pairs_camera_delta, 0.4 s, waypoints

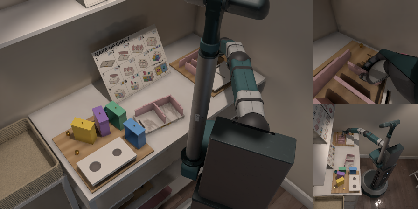R 328 -280 1855, -48 46 75, 67 -36 65, 4, tips 15 36 124, 22 54 125, 4 55 125. Base. Camera 1980, 0 -69 -73

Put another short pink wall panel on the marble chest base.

position x=+0 y=-24 z=-27 rotation rx=+0.0 ry=+0.0 rz=+0.0 grip=-4 thumb thumb_x=+1 thumb_y=+13 thumb_z=-5 index index_x=-1 index_y=-10 index_z=-4 middle middle_x=+0 middle_y=-6 middle_z=-3 | base forward=+0 left=+0 turn_left=+0.0
